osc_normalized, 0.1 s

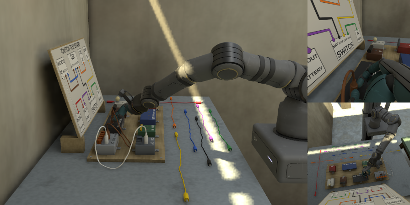R 666 -221 66, 72 -1 -69, 0 -100 1, 2, tips 15 28 90, 16 48 92, 6 38 53. Base. Camera 500 1036 470, 1 -97 -26, -100 -1 1

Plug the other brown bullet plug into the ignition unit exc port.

[-0.002, 0.001, 0.012, -0.009, 0.009, 0.000, 1.00, 0.000, 0.000, 0.000, 0.000, 0.000, 0.000, 0.000, 0.000, 0.000, 0.000, 0.000, 0.000]
